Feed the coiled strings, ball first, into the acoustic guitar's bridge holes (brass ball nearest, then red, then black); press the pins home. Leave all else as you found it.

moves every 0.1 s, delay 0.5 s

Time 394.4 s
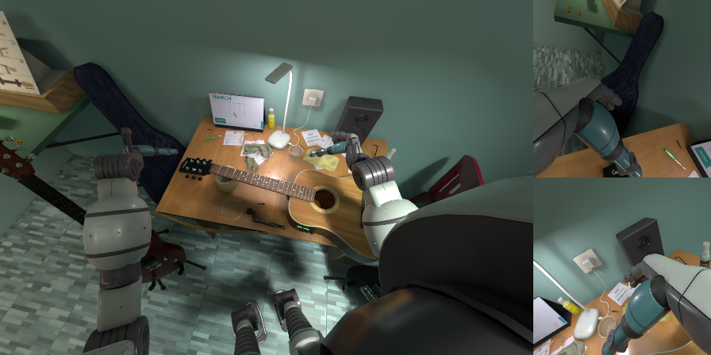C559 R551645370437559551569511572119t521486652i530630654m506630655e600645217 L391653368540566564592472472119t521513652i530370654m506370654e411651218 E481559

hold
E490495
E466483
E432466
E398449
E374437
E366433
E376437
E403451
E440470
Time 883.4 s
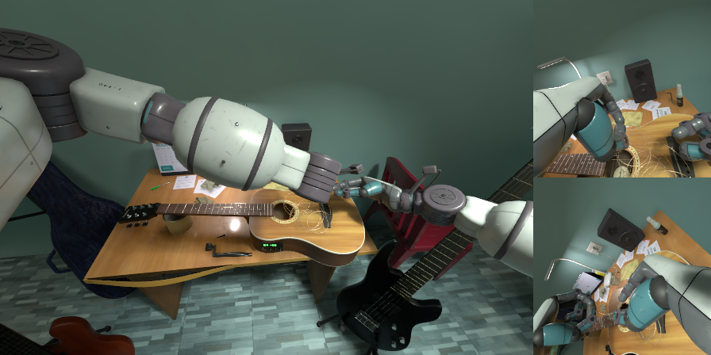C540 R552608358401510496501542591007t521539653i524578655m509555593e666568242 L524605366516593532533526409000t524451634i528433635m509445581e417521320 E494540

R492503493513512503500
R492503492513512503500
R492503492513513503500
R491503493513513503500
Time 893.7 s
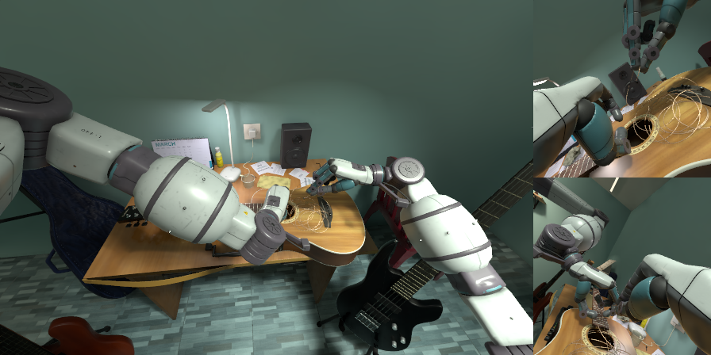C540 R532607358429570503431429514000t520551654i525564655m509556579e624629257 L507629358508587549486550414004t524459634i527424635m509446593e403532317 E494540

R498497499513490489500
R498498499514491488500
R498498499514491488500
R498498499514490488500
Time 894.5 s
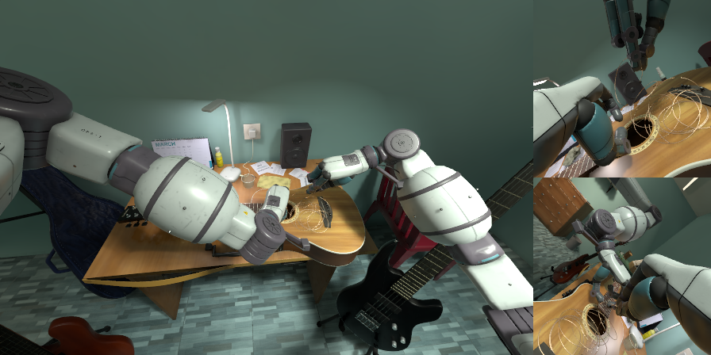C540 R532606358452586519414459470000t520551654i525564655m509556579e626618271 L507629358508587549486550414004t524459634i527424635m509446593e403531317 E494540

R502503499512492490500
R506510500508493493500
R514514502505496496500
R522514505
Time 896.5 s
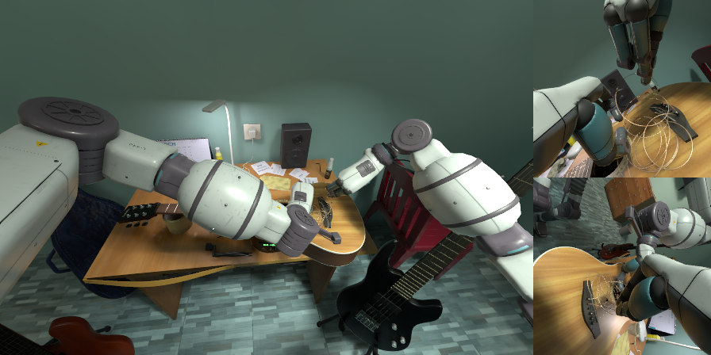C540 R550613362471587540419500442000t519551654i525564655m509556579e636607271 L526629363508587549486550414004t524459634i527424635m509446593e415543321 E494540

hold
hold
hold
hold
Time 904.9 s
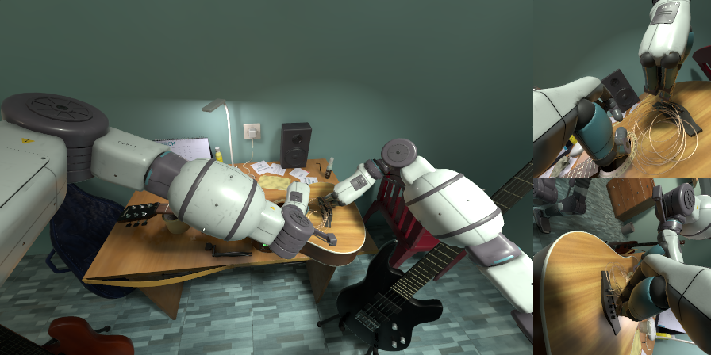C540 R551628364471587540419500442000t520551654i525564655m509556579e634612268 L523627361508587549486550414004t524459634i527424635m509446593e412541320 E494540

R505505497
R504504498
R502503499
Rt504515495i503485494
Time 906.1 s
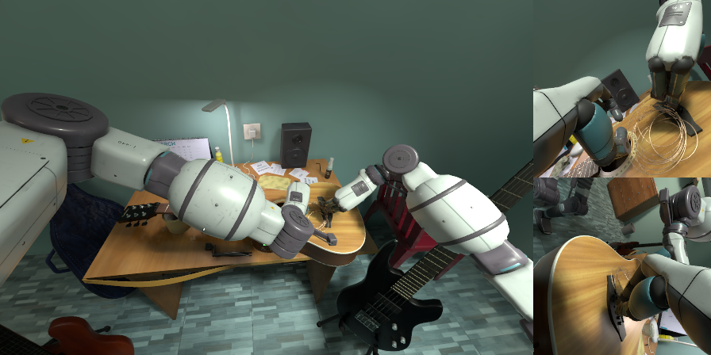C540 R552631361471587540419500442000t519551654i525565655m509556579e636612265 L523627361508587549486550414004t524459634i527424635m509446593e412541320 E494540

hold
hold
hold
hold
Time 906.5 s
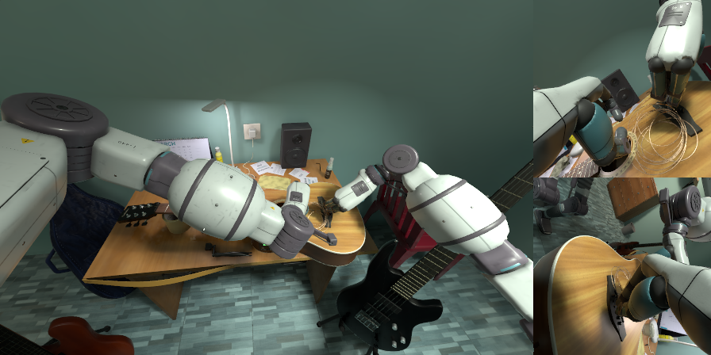C540 R552631361471587540419500442000t519550654i526564655m509556579e636612265 L523627361508587549486550414004t524459634i527424635m509446593e412541320 E494540

hold
Rt503508498i501492498m500500501
Rt502501499i499500499m500499506
Rt502493499i498509500m500500507
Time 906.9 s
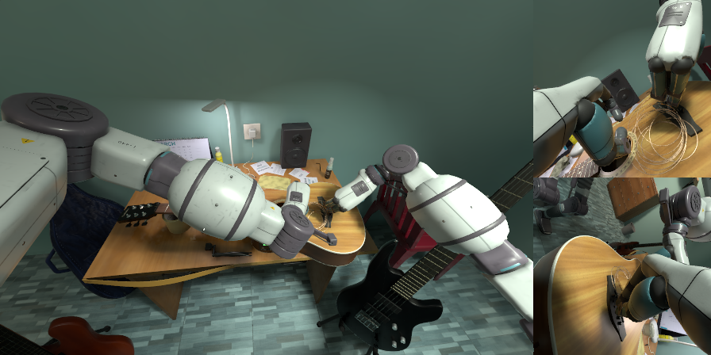C540 R552631361471587540419500442000t519550654i526564655m509555580e636612265 L523627361508587549486550414004t524459634i527424635m509446593e412541320 E494540

Rt502491499i498510500m500500507
Ri499511500m500501508
R501498500i499509500m500500506
R502490496i499508500
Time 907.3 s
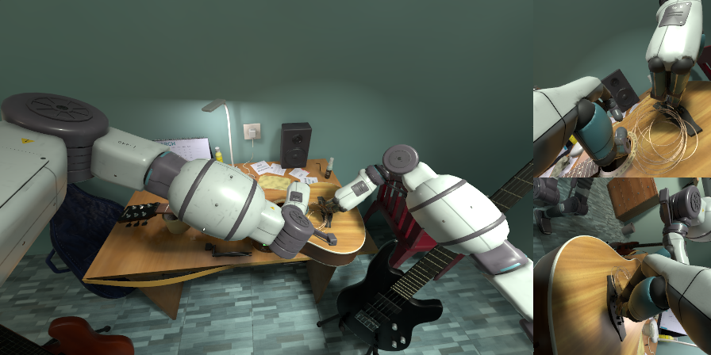C540 R552631361471587540419500442000t519550654i526564655m509555580e636612265 L523627361508587549486550414004t524459634i527424635m509446593e412541320 E494540

R504482493i499507500m500499502
R506477491i499504500
R507477491i499501501
R507478490i500498501
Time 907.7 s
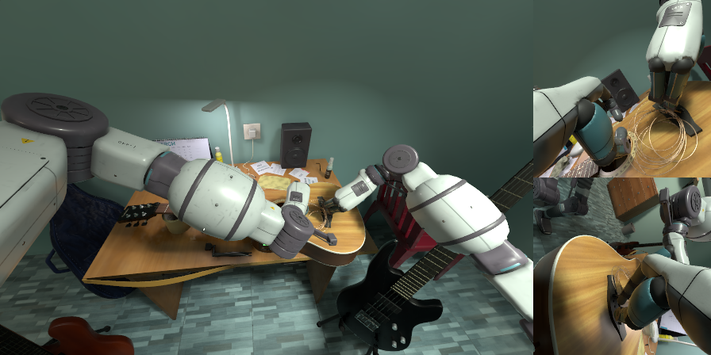C540 R552631362471587540419500442000t521542653i524570654m509555588e636612265 L523627361508587549486550414004t524459634i527424635m509446593e412541320 E494540

R506479491
R504486495i500497500
hold
hold
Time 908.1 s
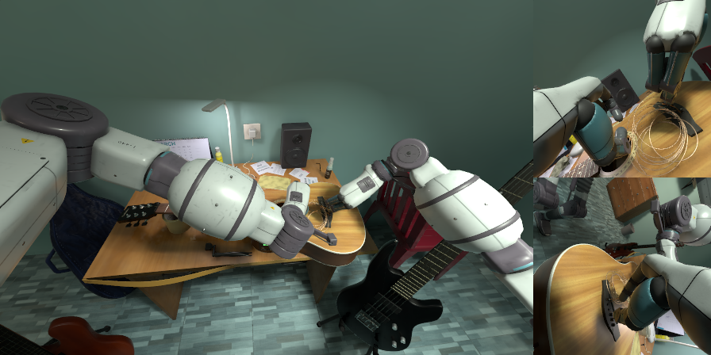C540 R553625359471587541419500442005t521541653i523578654m509554593e638610264 L523627361508587549486550414004t524459634i527424635m509446593e412541320 E494540

hold
hold
hold
hold
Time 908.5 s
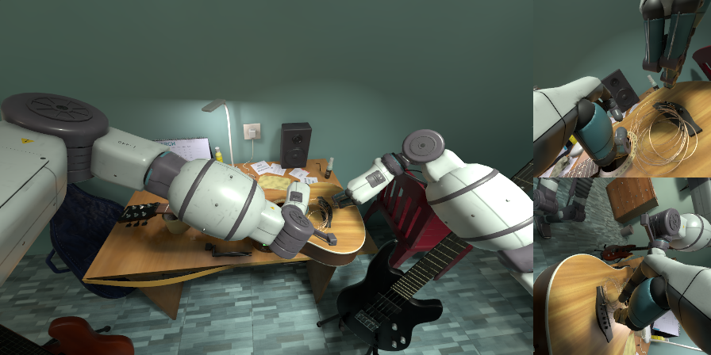C540 R556617356471587541419500442004t521541653i524576655m509554593e642607263 L523627361508587549486550414004t524459634i527424635m509446593e412541320 E494540

hold
hold
hold
R500482500 L496485500
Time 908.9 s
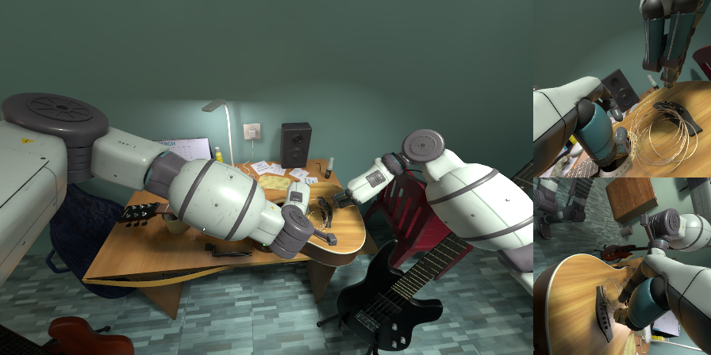C540 R556617356471587540419500442004t521541653i524575655m509554593e641606263 L523627361508587549486550414004t524459634i527424635m509446593e412541320 E494540

R499465501499501501500 L491469499e487478495
R497462507497505501500 L485461498500499500500e481470493
R493475512493509501500 L480467495498498500500e480474491
R491487520491513502500 L472477491495494500500e474483489
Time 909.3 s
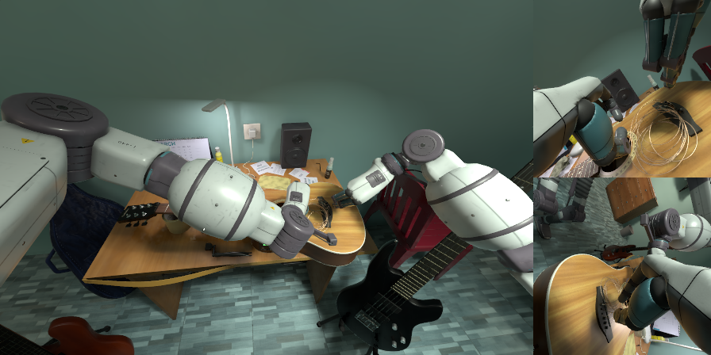C540 R556617356471587540419500442004t521541653i524575655m509554593e641606263 L523627361508587549486550414004t524459634i527424635m509446593e412541320 E494540

R489492524490515503500 L464483488492491499500e471485486
R488496525489516503500 L458490484491489499500e469488485
R488495524489516503500 L455491483490488500500e468489484
R489496524489517503500 L454493481490488500500e467491482
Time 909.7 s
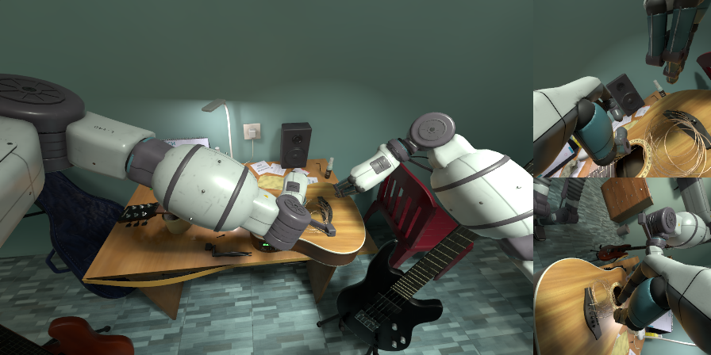C540 R555606358472588539416498445004t521541653i524575655m509554593e641603267 L518616360507587549487550414004t524459634i527424635m509446593e408534319 E494540

R490495525489517503500e488500519 L457492483491488500500e470490482
R489493525489517502500 L472494489494492500500
R488498524489516502500
R490493526490516503500
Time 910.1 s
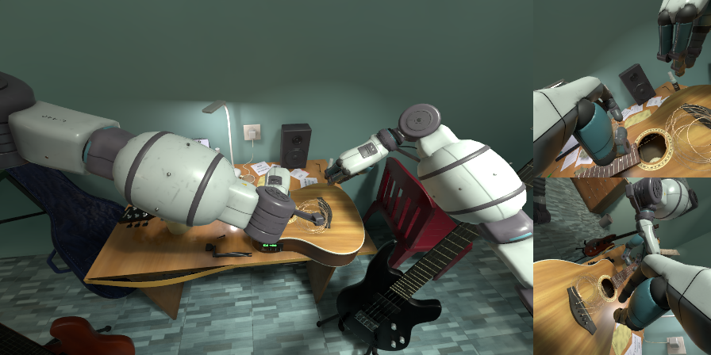C540 R551604367476592531407488464004t521541653i524575655m509554593e636603275 L504611355503591541498541409004t524459634i527424635m509446593e396529314 E494540

R490496525489516503500 L501500501
R490497524489517503500
R490496523490516502500
R494498515494510502500
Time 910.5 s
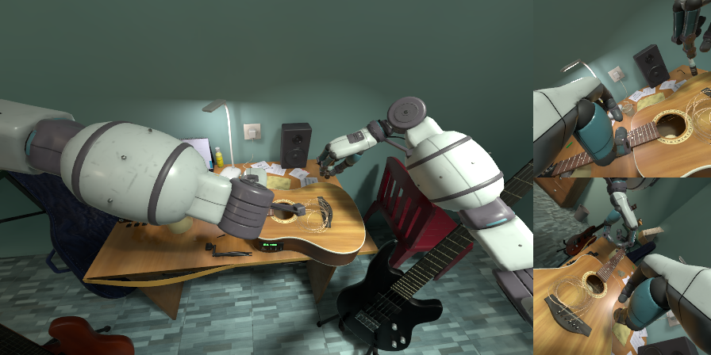C540 R546601376480596520402481490004t521541653i524575655m509554593e631603283 L490608348500595531510531405004t524459634i527424635m509446593e385525307 E494540

hold
R500501500
hold
L500500500
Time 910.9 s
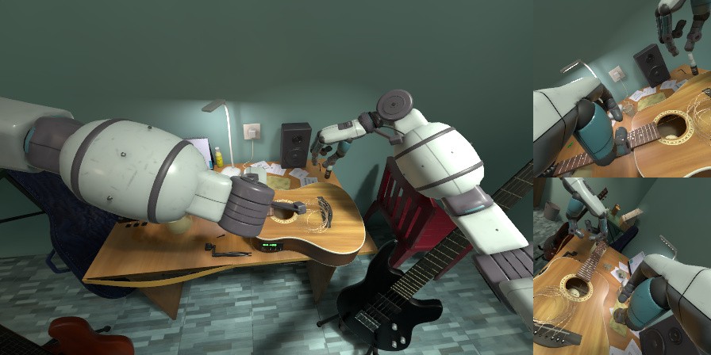C540 R542599385479597509404478515004t521541653i524575655m509554593e625601291 L489607348499595531511531405004t524459634i527424635m509446593e384525307 E494540

hold
Li500499500
Lt515495503i499488505m499500507
Lt543475499i499452511m498487539
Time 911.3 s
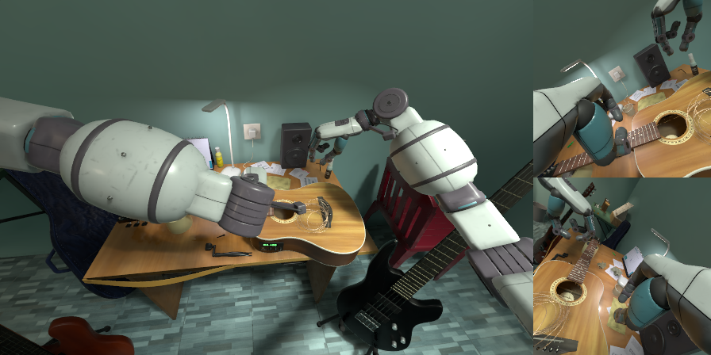C540 R541599388479597507405478521004t521541653i524575655m509554593e623601293 L489607348499595531511531405004t524459634i527424635m509446593e384525307 E494540

Lt556454485i501424502m496434562
Lt546438468i507417481m498380535
Lt513435458i510445474m500379494
Lt492452466i510475481
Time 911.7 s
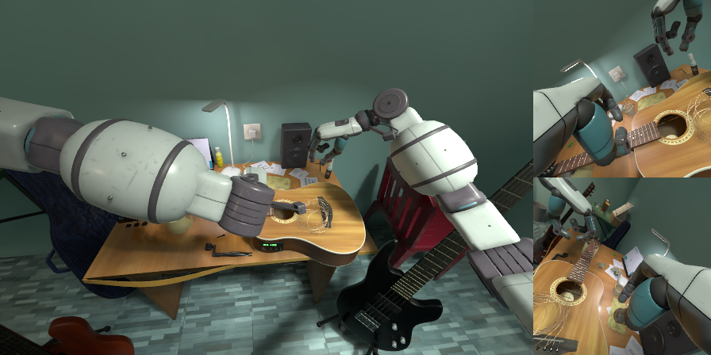C540 R541599388479597507405477521004t521541653i524575655m509554593e623601293 L489608348499595531511531405004t524459634i527424635m509446593e385525307 E494540

Lt494477479i506496496m501483488
Lt493496499i504506506m500509507
Lt495510513i503515514m500568527
Lt485519523i503529521m501619495
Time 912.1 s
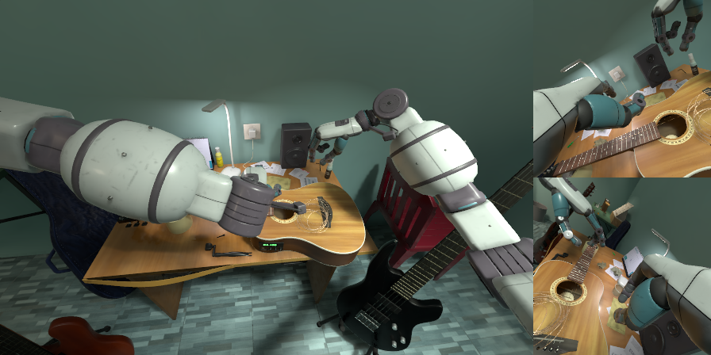C540 R541599388479597507405477521004t521541653i524575655m509554593e623601293 L489608348499595531511531405031t582419624i527350641m505386656e384525307 E494540

Lt474525522i503525517m501618446
Lt471520515m500568426
Lt479510504i500509505m500517449
Lt491504500i499508504
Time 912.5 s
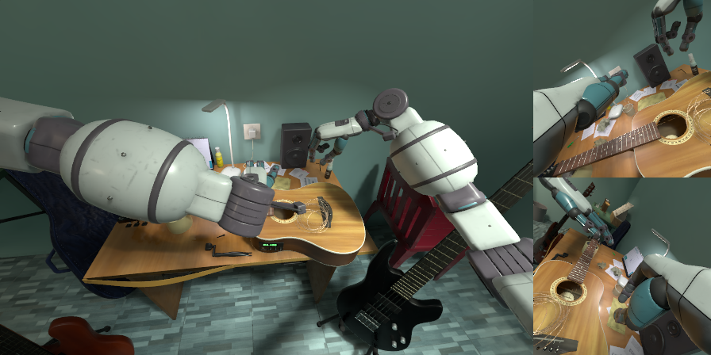C540 R541599388479597507405477521004t521541653i524575655m509554593e623601293 L489607348499595531511531405028t579375592i538330627m506323637e384525307 E494540

Lt499503500m500500495
Ri500501500
Rt518506500i500511501m499500507
Rt547526490i501553497m498514538 Lt499501500
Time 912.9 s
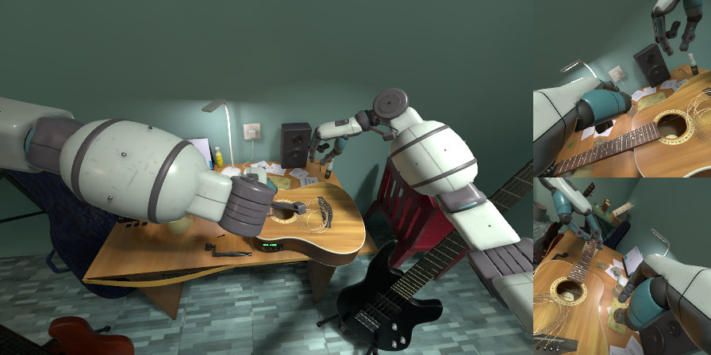C540 R541599388479597507405477521004t521541653i524575655m509554593e623601293 L489608348499595531511531405000t549400617i541357646m507450590e384525307 E494540

Rt560547472i506581481m496567561
Rt546563454i510577472m497620535
Rt508566446i511549472m500621494
Ri509522483
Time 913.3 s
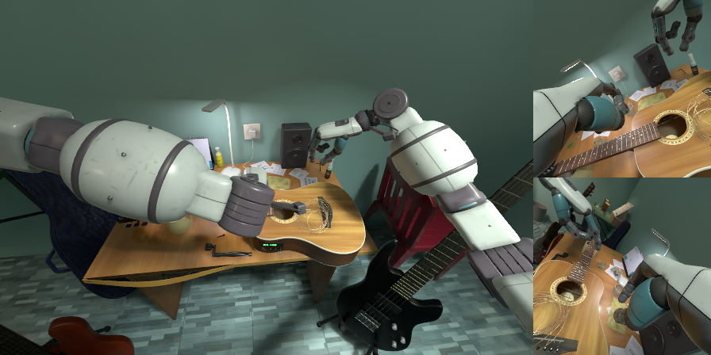C540 R541599388479597507405477521004t521541653i524576655m509554593e623601293 L489607348499595531511531405000t545403617i540364649m508450581e384525307 E494540

Rt492520482i505510491m502514490
Rt496502500i503500500m500493506
Rt497489513i503488510m500438526
Rt486481520i503474520m500384497
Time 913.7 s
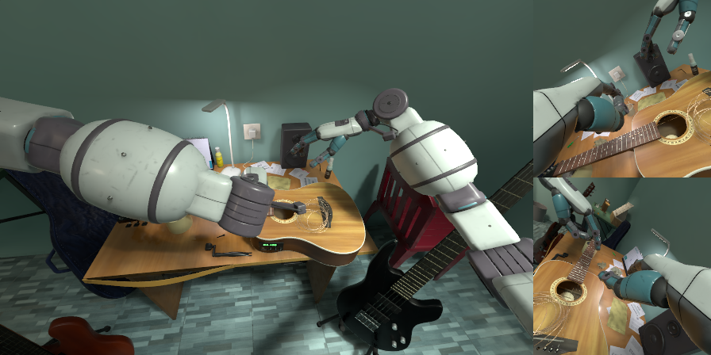C540 R541599388479597507405477521037t588593620i530659636m504642655e623601293 L489607348499595531511531405000t544404617i540364649m508450581e384525307 E494540

Rt474476519i503475518m501382449
Rt473481514i501475515m502426429
Rt480491504
Rt491496500m500498484
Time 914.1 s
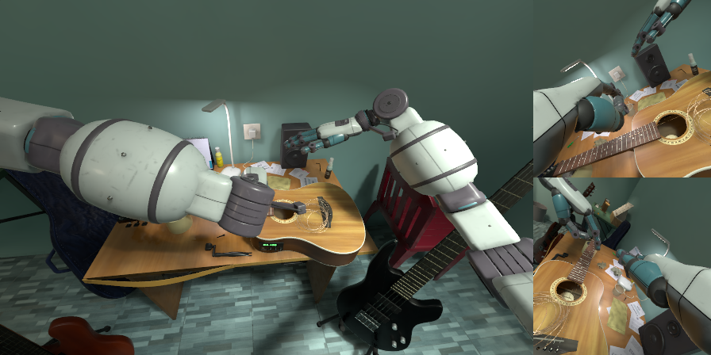C540 R541599388479597507405477521030t578624595i537672626m506677638e623601293 L489607348499595531511531405000t544404617i540364649m508450581e384525307 E494540

Rt498497501m500500492
R499499501t500497501i500499500m500501494 L498502498
R496493504t499498500 L486513490498498500500
R491490510500501499500t500499499 L473526481497496500500e483513491
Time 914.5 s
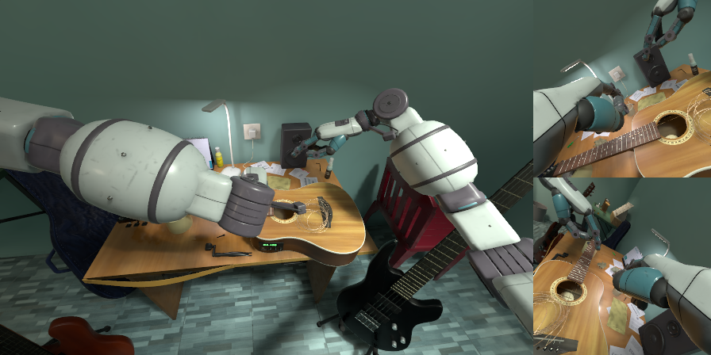C540 R541599388479597507405477521000t550600617i540642647m508550593e623601293 L489607348499595531511531405000t544404617i540364649m508450581e384525307 E494540

R482503519 L464534475496495500500e477518487
R475522528499500499500 L463534474496495500500e476521485
R471537532499500499500 L464534474495495500500e474521483
R471538534499501499500 L465534475495495500500e475520482
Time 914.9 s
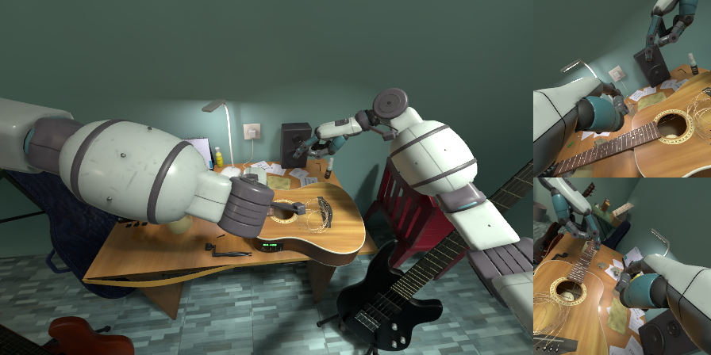C540 R541599388479597507405477521000t545597618i540636650m508549582e623601293 L489608348499595531511531405000t544404617i540364649m508450581e384525307 E494540

R471539533 L465534474495495500500e477519481
R472537532500501499500 L465534474496495500500e476518480
R471537532 L468533477496495500500
R471537532501501499500 L472532482496495500500
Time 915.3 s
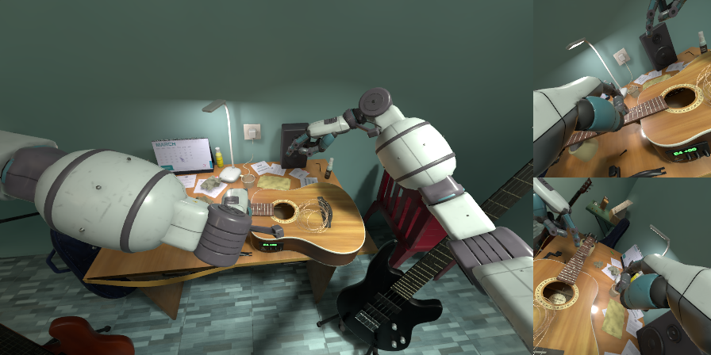C540 R533602397479598506405479522000t545596617i540636650m508550580e616601299 L475621338497597526517526405000t544404617i540364649m508450581e376532302 E494540

R471538533501501499500 L482529490e486525485
R472539533500501498500 L491527497e490529488
R472538533 L497526502
R473537531 L498524504
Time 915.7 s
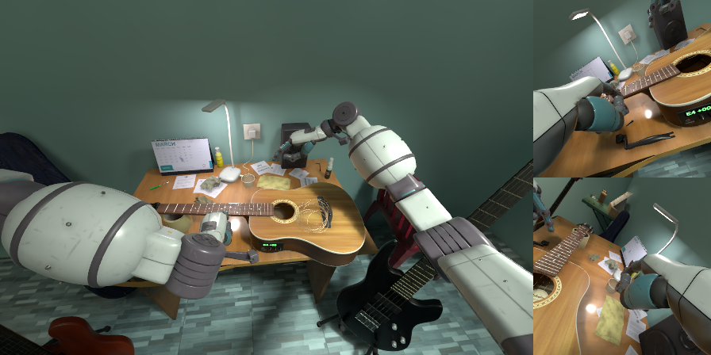C540 R522618410481598504405480523000t545596617i540636650m508550580e602603307 L461635327496598520524520405000t544404617i540364649m508450581e366540294 E494540

R477534524501501499500 L499515503
R483531517 L500506501
R490529509
R495526503
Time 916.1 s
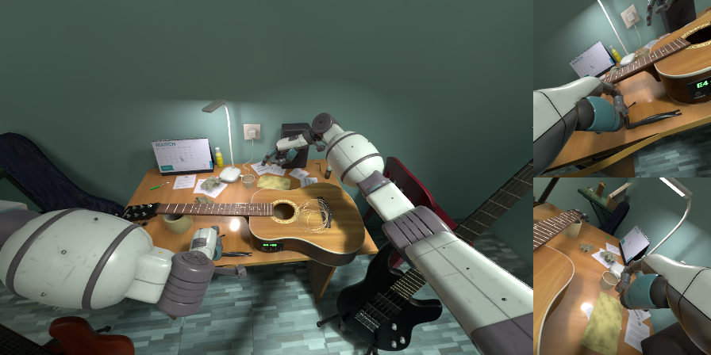C540 R510633423482598503405482524000t545596617i540636650m508550580e586602314 L455646323495599516527517405000t544404617i540364649m508450581e360550288 E494540

R498516501
hold
R500500500
hold
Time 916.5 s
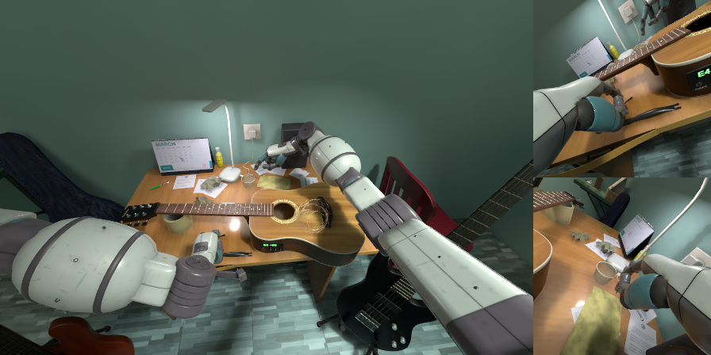C540 R502646431483598503405483524000t545596617i540636650m508550580e571599320 L455652324495599516527517405000t544404617i540364649m508450581e360555287 E494540

hold
hold
R500511501 L500510503
R500520501 L499519505
